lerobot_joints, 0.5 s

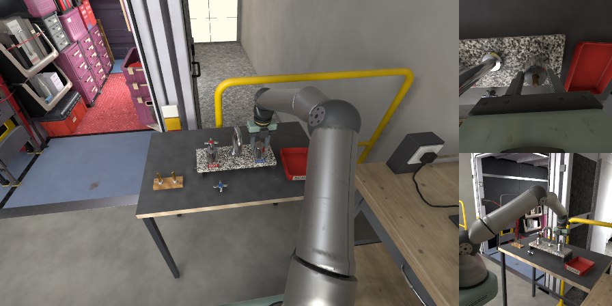R joints 27 55 34 71 -31 64 -172, 679 -89 112, 0 0 -100, 3 -100 0, 50. Torso joints 541. Base. Head -8 44. Camera 14 138 736, 71 -11 -70, -15 -99 0
{"j1.pos": 26.5, "j2.pos": 54.6, "j3.pos": 34.3, "j4.pos": 70.6, "j5.pos": -30.9, "j6.pos": 63.7, "j7.pos": -171.7, "grip.pos": 45, "t1.pos": 541.1, "forward.pos": 0.0, "left.pos": 0.0, "turn_left.pos": 0.0, "pan.pos": -8.4, "tilt.pos": 44.1}

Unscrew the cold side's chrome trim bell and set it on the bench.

{"j1.pos": 33.7, "j2.pos": 60.0, "j3.pos": 50.2, "j4.pos": 70.6, "j5.pos": -45.3, "j6.pos": 69.1, "j7.pos": -173.0, "grip.pos": 54, "t1.pos": 541.0, "forward.pos": 0.0, "left.pos": 0.2, "turn_left.pos": 0.0, "pan.pos": -8.5, "tilt.pos": 44.1}
